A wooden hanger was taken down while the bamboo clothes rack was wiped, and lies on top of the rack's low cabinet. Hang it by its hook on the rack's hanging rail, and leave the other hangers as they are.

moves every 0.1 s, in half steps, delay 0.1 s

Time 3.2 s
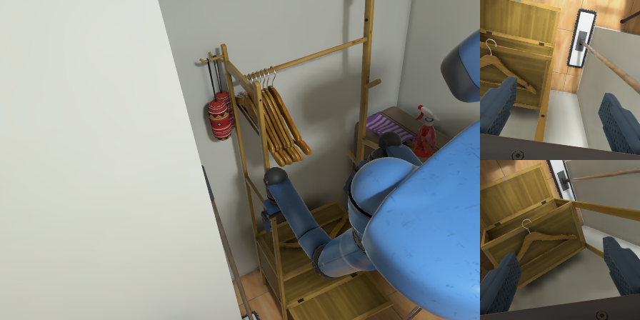C540 R573779512458590494412457480094e633746447 L499786487500600500409500460094e531740415

R502536499e500540500 L500536500e500540500
R499540498e500540500 L500540500e500540500
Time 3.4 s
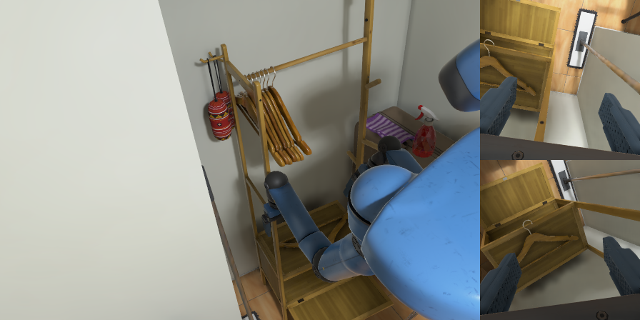C540 R573783512458590494412457480094e633750447 L499790487500600500409500460094e531745415

R499540498e500540500 L500540500e500540500
R500540500e500540500 L500540500e500540500
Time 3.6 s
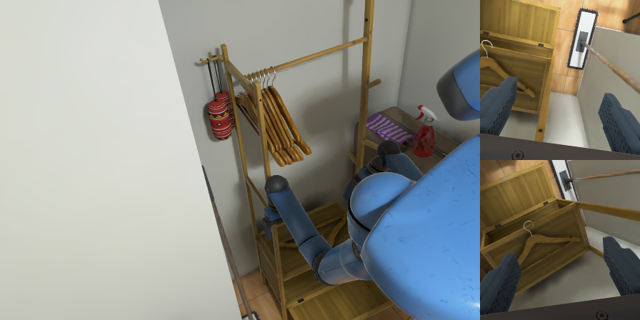C540 R573788512458590494412457480094e633755447 L499794487500600500409500460094e531750415

R500538500e500540500 L500538500e500540500
R500536500e500540500 L502536499e500540500
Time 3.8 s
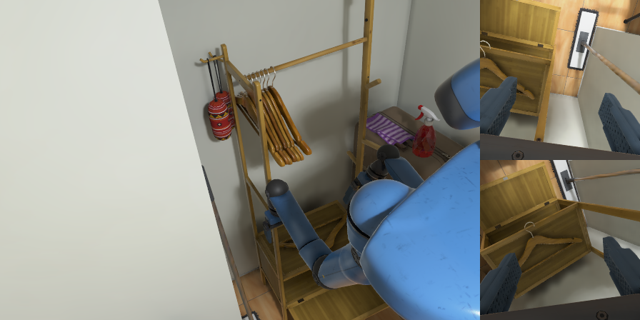C540 R573792512458590494412457480094e633759447 L499799487500600500409500460094e531754415

R500540500e500540500 L502538499e500540500
R500540500e500540500 L500540500e500540500
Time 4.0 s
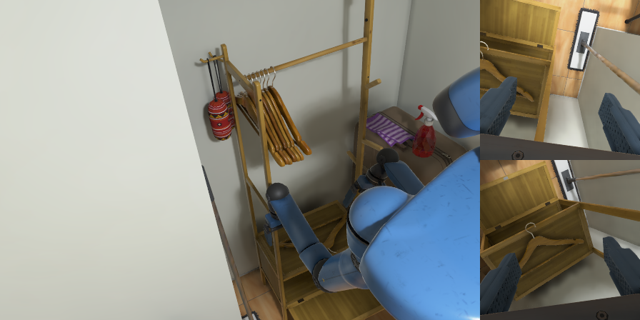C540 R573797512458590494412457480094e633764447 L499803487500600500409500460094e531759415

R502540499e500540500 L500540500e500540500
R500538500e500540500 L500538500e500540500
